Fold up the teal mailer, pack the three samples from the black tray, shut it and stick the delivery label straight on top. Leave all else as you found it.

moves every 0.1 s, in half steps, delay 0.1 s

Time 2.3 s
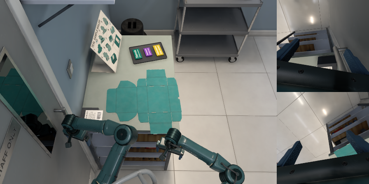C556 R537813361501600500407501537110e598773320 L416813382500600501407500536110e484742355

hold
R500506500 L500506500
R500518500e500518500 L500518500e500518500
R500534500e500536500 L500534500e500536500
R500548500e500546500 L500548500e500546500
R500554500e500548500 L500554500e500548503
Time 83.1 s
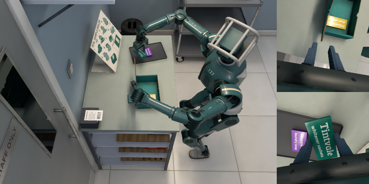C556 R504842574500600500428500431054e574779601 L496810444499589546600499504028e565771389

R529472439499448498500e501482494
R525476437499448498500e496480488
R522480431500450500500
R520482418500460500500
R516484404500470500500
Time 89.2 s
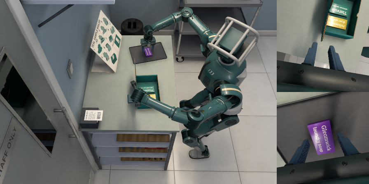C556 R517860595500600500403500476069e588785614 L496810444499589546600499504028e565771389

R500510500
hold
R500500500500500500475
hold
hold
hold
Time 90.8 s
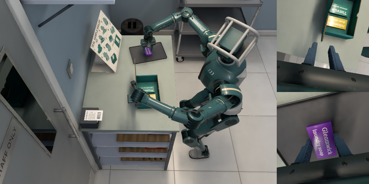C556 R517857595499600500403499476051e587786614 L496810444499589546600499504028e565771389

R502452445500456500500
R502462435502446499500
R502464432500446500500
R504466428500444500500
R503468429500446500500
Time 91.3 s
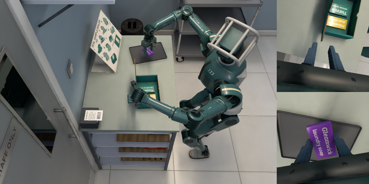C556 R518844579499600500422500437051e586780612 L496810444499589546600499504028e565771389

R501468428499446498500
R501470428499446498500e473478473
R503474426500446500500e472480471
R501478423500450500500e470482468
R498484410500464500500e461484457
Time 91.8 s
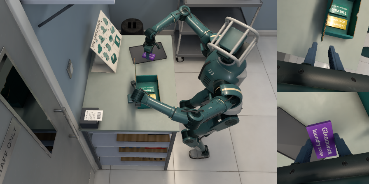C556 R519836557500600500467500406051e577774603 L496810444499589546600499504028e565771389

R495488397500478500500e455484446
R495494394500484500500e452486439
R495496390498486501500e452490433
R494500393498486501500e454494429
R494502393499486498500e457496422
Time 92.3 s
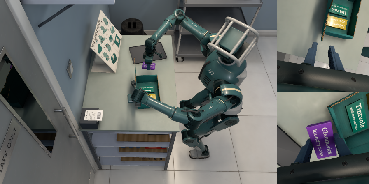C556 R517834529500600500484500401051e565771586 L496810444499589546600499504028e565771389

R495502390499486498500
R493502391498486501500
R494500393498486501500
R495502390500486500500
R494506393500484500500
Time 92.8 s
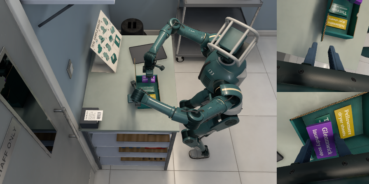C556 R516835499501600500497500400051e555772562 L496810444499589546600499504028e565771389

R492516399498484501500e485514407
R491544433
R492572471
R492582493
R493576501
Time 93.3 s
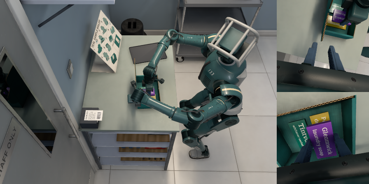C556 R514848483500600500504500400051e551780547 L496810444499589546600499504028e565771389

R497564500
R500550500
R500528500
hold
hold
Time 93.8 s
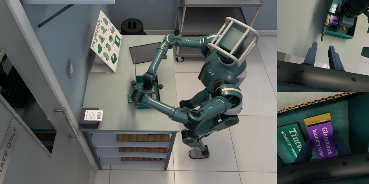C556 R513859483500600500504500400051e550786546 L496810444499589546600499504028e565771389

hold
R500500500
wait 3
R500500500500500500510
R500500500500500500508
hold
hold
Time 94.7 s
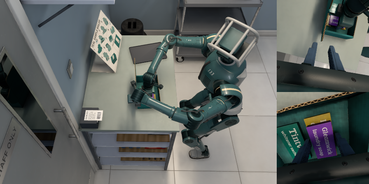C556 R513859483500600500504500400059e550786546 L496810444499589546600499504028e565771389

R498494501
R498474501
R501456502
R501450502
R501442502
R502422503
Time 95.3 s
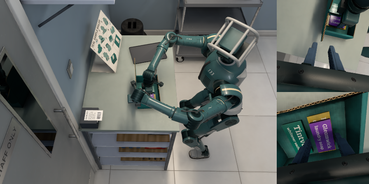C556 R513850484500600500504500400059e551781547 L496810444499589546600499504028e565771389

R505414519498506501500
R505434552492520503500
R503454579488532504500
R502466590487538506500e529470605
R502470593487540506500e537474606
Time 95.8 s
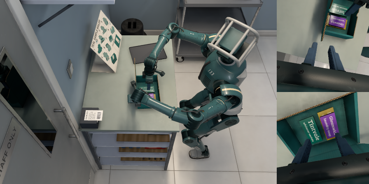C556 R514832496496600494487493401059e556771566 L496810444499589546600499504028e565771389

R503474594487540506500e542486602
R501474596487540506500e548492597
R500472597487540506500e555496592
R500472597487540506500e558500587
R501474596487540506500e560504580
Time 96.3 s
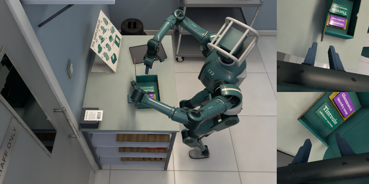C556 R515825522486598484452479415059e570768592 L496810444499589546600499504028e565771389

R497472589485540504497e558506567
R485472578486544501497
R476474557485542494494
R471480531484538482500
R465484510482538474494
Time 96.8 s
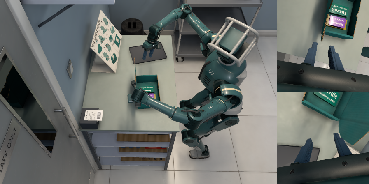C556 R512818541478595478426469440050e580770603 L496810444499589546600499504028e565771389

R459486497479536470500
R456486489479534470493
R453486489481534469500
R453486489481536469493
R453486489479536470500
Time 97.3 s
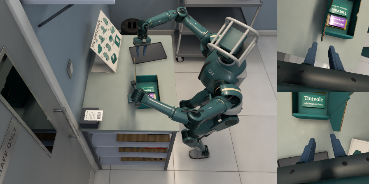C556 R500813541496593463403487478033e568772591 L496810444499589546600499504028e565771389

R460488488483530475500
R478494495490516487500
hold
hold
R500500500
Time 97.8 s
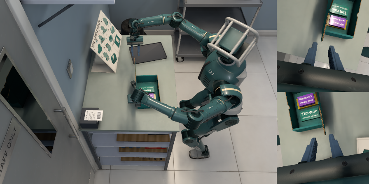C556 R493811539502589454400500496030e563774585 L496810444499589546600499504028e565771389

R498506494501500502497 L499508506
R493522485 L495526519500500503500
R490536477502502499500 L494540531500502503497
R493540478 L494542531
R500538480500500500497e497508500 L496540524
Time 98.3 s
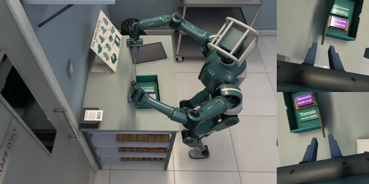C556 R492815536501589455400500496027e562775584 L495815447498589545600500504026e564773390

R502536480e498508501 L500538520
R502530483e497508500 L501532517
R499518493 L499518508
hold
R500498500
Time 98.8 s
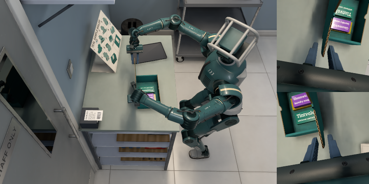C556 R492824532502589455400500496024e561777584 L495824452498589545600500503025e562776392

R502498499500500500476 L500500500500500500475
L500500500
R500500500
hold
hold
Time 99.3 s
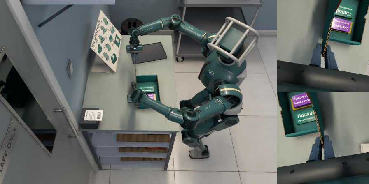C556 R492823532502589455400500496003e561777584 L495824452498589545600500503003e562776392

hold
hold
hold
R506500501500520500500 L505500503500480500500
R514500502500540500500 L511500507500462500500
R518500501498546501500 L513500510501456502500
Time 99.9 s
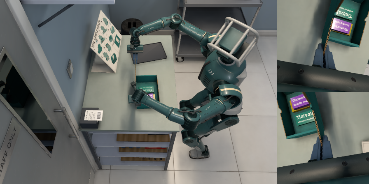C556 R493824532495589455401500511002e564776588 L496824453492589545598500517002e564775389

R517500499500546500500 L514498512500456500500
R516500498499548498500 L513498513502454499500e521470491
R515500496499548498500 L511498514500454500500
R513500494500548500500e525464509 L511498517500456500500
R514500492500548500500 L509500518500456500500
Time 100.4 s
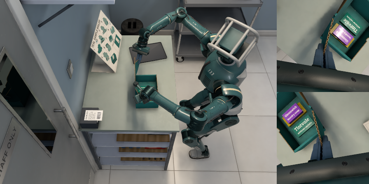C556 R497824532477589460413500549002e571771595 L499824456475589538585501553002e569769386

R514500489500548500500 L509500518500456500500
R513500487500546500500 L510500520501456502500
R511500489500546500500 L509500521501456502500e497474522
R510502487500546500500e502474483 L506500523501456502500e493478526
R509502485500546503500e496484482 L506502523502458503500e491480530
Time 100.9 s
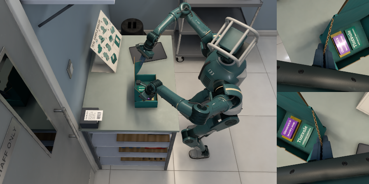C556 R501824529461588474443499582002e576760594 L501824460461588525555501584002e571761390

R508504484498546504500e492488481 L504502525502458506500e488486530
R508504481497546505500e491480472 L504504525503456508500e486486537
R506506482498546507500e489476463 L503504526503458508500
R506508482496544508500e484490467 L504506528504460512500
R506510482494542512500e482498471 L505510526505462516500
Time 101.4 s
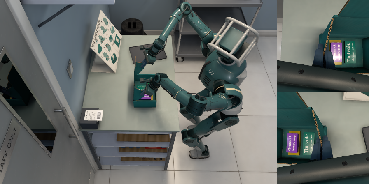C556 R503825525447584494488499599002e574755586 L503825467447584506512501599002e567754402

R508514484495538517500 L506514523506468521500e484498538
R510518487496532521500 L505520519505478526500e477514523
R513526494499520531500e480518488 L508528514504492535500e480520516
R516532500500508538500e475538504 L512534509502502542500
R518538504503498543500 L517538505501506543500
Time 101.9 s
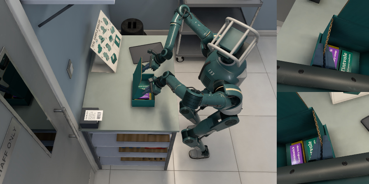C556 R506829523428569507512502599002e571754580 L505829470427568497494497600003e564754408

R518540501505494542500 L517540499499508541500
R518542501506492543500 L516542498497510541500
R516540500507492541500e458556472 L514538499497508538500e463552534
R509526498505494522500 L510524503499506521500
R503512498
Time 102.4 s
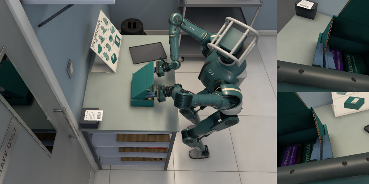C556 R511838524406534505506501600002e561768577 L509838469406534502501498600003e555765415

L501504504499502498500
R500504497500498497500
hold
R500504497 L500504503499502498520
hold
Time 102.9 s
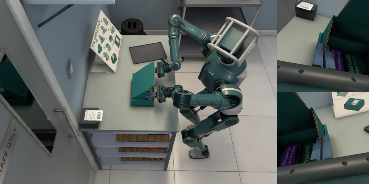C556 R511838524406533505506501600002e560769576 L509838469406533501501498600002e554767416

L500502503
L500500500499502498500
L502498499
L517498499
L534498498
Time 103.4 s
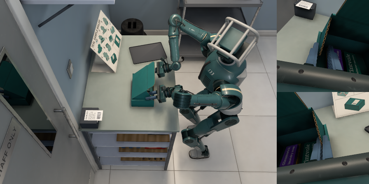C556 R511838524406533505505501600002e560769576 L511839470406534503502499600022e554767416

L542498498
L539496495499500498500e502490503
L523492477488506484500
L505486455476512470500e552448424
L498484446472516464500e565460395
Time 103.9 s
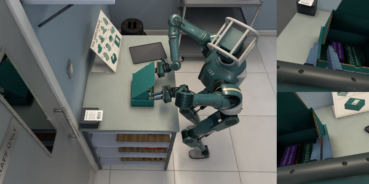C556 R511838524406533504505501600002e560769576 L518837465411545503507507599023e559761409

L498482448470518462500e568478398
L496474462472522464500e566486415
L496464475474524467500e556488438
L496456485474528470500e544492455
L498452494474532470500e531496471
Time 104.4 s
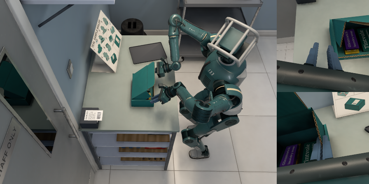C556 R511838523406533504505501600002e560769576 L518828456431572505533525591022e575756388

L499450496474532470500e521490488
L499450498474532470500
L498452501474532470500
L498454507475534471506
L498454517478536472500
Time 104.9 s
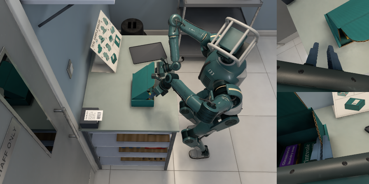C556 R511838523406533504505501600002e560769576 L517816456453588504562530572022e578753388

L497452528481538472513
L495454545485540474500
L495456558486542476512
L494458566487544477500
L492462570489542476509
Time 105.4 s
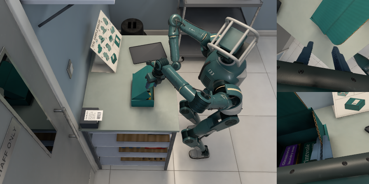C556 R511838523406533504505501600002e560769576 L516802469479598502592519535049e569750405

L486478572490540477500
L478492579492538481500
L469514583495534484500
L466534583497530487500
L485542558499520493500e480528565
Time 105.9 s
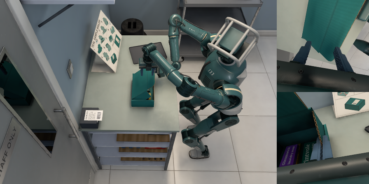C556 R511838523406534504505501600002e560769576 L510801488497600500600503503056e559754427

L509540528500508497500e494510518
L525536509501502502500
L527538502501500507507
L519542498501500512500
L509548498501500517511
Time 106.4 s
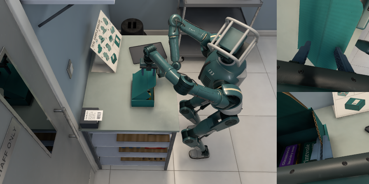C556 R511839523406533504505501600002e560769576 L514812494495600500600505496064e557757430

L494552499500500523500
R497500500499500498520 L484548500501500527500
R499502498499500498500 L486532498502500519500
R502500499
hold
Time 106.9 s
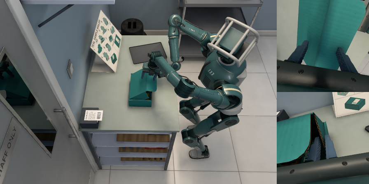C556 R511839523406534505505501600017e560770576 L513821494480598501598520496069e557757427

R503500500
R517500499
R534498498
R542496498e498496494
R539496505500500497500e503490498
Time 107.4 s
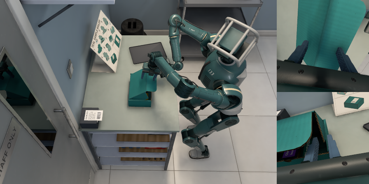C556 R516838523406534504505501600022e560770576 L513821494480598501598520497070e557757427

R521490540508496481500e541466552
R503484574514494466509e583462615 L498502501
R483480575509494460500e594480622
R468482556501498456520e579498593
R453482537497502454500e546508553
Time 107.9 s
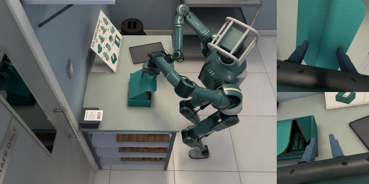C556 R518835537417556504501494600035e574764594 L513821494480598501598520497069e557757427

R444482526495504455520e517510522
R439486520493506455500
R437490514493506455521
R427494501493502459500
R417500492497500464522
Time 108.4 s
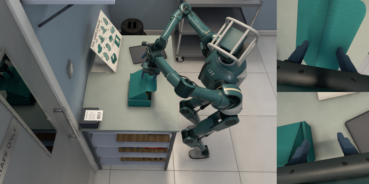C556 R500830542451587502504500600076e575764595 L513821494480598501598520497069e557757427

R419508478500500467500
R423512461499500470508
R436516441498500478500
R449520426499500488503
R459522415501500492500
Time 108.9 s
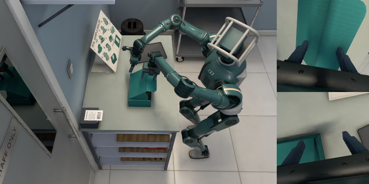C556 R482833531472596501503500600096e560771576 L513821494480598501598520497069e557757427

R467520416501500494500
R481514444500500497500
hold
L500502500498500501500
hold
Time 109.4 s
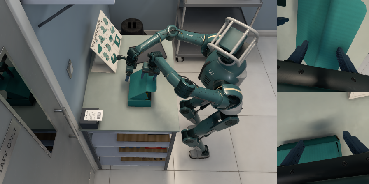C556 R477836517476597501503500600096e553777557 L513821494480598501598520497069e557757427

hold
hold
R498500501
R497500502
hold
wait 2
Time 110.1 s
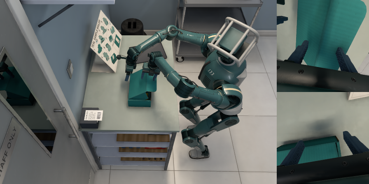C556 R476836518475597501503500600096e553777557 L513821494480598501598520497069e557757427

R496532488
R494562477500500497500
R496566475
R498552481500502497500
R508530491499502493500
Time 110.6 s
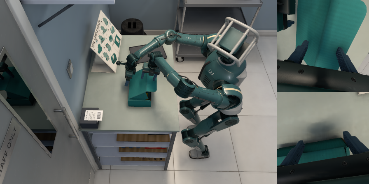C556 R475849513477597501504500600096e551785552 L513821494480598501598520497069e557757427

R518514496499500488500
R522502498499498488500
R523502500499500488500
R523502497500500487500
R523504497500498487500
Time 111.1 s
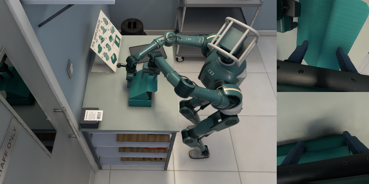C556 R480850513488599501504500600096e550786551 L513821494480598501598520496070e557757427

R518504496
hold
L496502501
hold
L497504500500500503491
L503510500501500507500
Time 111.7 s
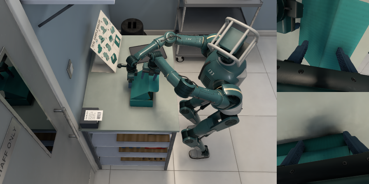C556 R482851513490600500504500600096e550786552 L513821494480598501598520496070e557757427

L509516498503500513489
L510520500502500519500
L504524499501500524493
L496526501501498527500e514478504
R503502498 L490526500501498527500
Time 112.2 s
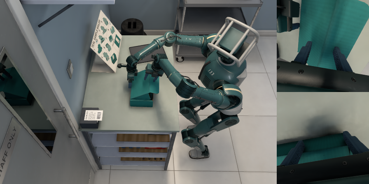C556 R482851513490600500504500600096e550786551 L516826494466594502594534496051e560753426

L489518499500500520500
hold
L489504499
hold
L489500499500498503504
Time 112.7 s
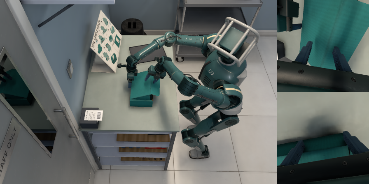C556 R482851513490600501505500600096e550786551 L516828494458591502591542497051e560752426

L494486499499498493500
L503470498500500480506
L518464496498500471500
L530470499498500468500
L521482501500500480500
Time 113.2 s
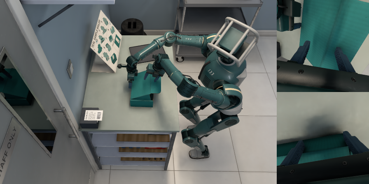C556 R482851512491600500504500600096e550786552 L518822494473596501596527497062e560753425

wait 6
R502502499
hold
hold
hold
L507498499500500490515
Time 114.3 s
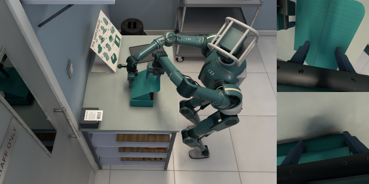C556 R483851512491600500503500600096e550786552 L520821494479598501598521497062e559754425

L513496500498500481531
L516500500498500478500
L516510500500500480532
L507522499499500483500
L500532500499500486500
